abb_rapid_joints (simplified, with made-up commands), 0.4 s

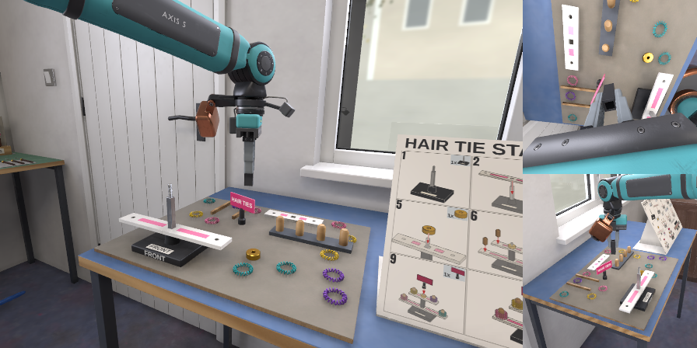R joints 24 9 92 0 78 -132, 691 -285 930, 0 0 -100, -95 -30 0, 19. Camera 124 -531 1059, 91 35 -23, 36 -93 3
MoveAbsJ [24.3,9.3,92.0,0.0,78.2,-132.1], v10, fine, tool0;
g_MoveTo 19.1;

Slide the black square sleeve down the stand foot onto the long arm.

MoveAbsJ [22.0,-1.5,100.9,0.2,80.5,-116.3], v300, fine, tool0;
g_MoveTo 0.1;
